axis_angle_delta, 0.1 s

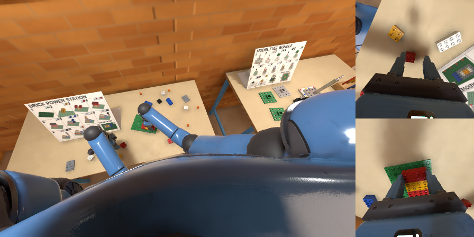R 450 94 778, 0 0 -100, -92 38 0, 57. L 354 340 807, 1 0 -100, 86 52 0, 47. Base. Camera 86 -15 1571, 43 -9 -90, -22 -98 0

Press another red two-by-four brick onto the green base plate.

right position: 0.0 -0.1 -0.4; rotation: -0.55 0.83 0.01 0.2; gripper: 4.7
left position: 0.2 0.1 -0.1; rotation: -0.37 0.93 0.01 0.2
base: 0.0 0.0 0.0
